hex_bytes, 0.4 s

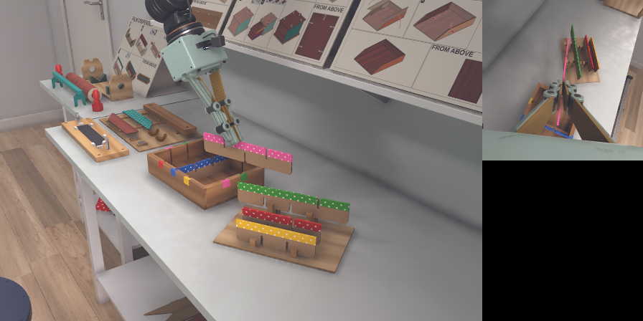R -24 417 1067, 41 86 -29, -60 1 -80, 3. Camera 584, 0 41 91, 100 1 0

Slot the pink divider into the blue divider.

2FA7775766CE7F39F2FFE
